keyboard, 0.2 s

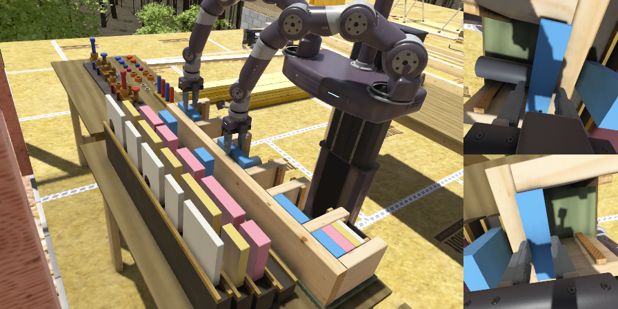R -117 643 1342, -1 100 0, 84 1 54, 33. L 74 655 1046, 0 100 0, -83 0 -56, 48. Base. Camera 841, 5 55 83, 100 -10 0

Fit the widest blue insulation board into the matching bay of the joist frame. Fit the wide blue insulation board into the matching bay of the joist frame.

R> x20 L> d3 r6 s5
